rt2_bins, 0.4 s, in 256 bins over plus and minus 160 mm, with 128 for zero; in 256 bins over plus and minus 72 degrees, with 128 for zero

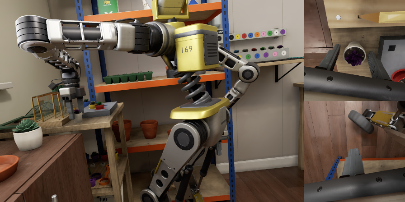R -24 -271 528, -9 11 -99, 64 77 3, 0. L 370 296 864, 0 0 -100, 41 -91 0, 60. Base. Camera -428 761 1033, 62 -77 -17, -78 -61 -10

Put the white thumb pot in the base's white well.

0 128 128 128 128 128 128 254 128 128 128 128 128 128 126 128 128 128
